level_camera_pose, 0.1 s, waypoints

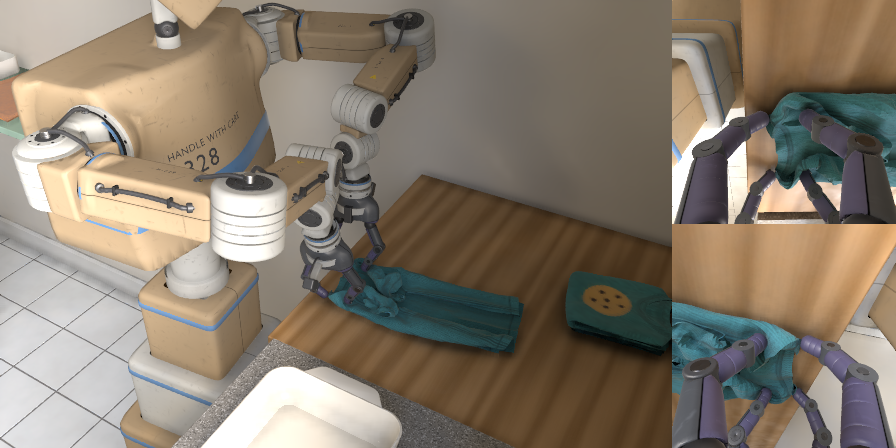R -2 803 904, 13 97 19, -93 5 37, 30, tips 0 -24 146, 0 23 146. L 33 802 995, 0 99 -13, 93 -5 -37, 28, tips 0 23 146, 0 -22 147. Base. Camera 1720, 0 58 81, 100 0 0
R500701476513597519407505537030t500500500i500500500 L508700499500599487593495463028t500500500i500500500 B500500500

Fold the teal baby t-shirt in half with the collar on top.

R500701475513597519407506537016t500509500i500494500 L509701499500599487593495463009t500489500i500510500 B501501500
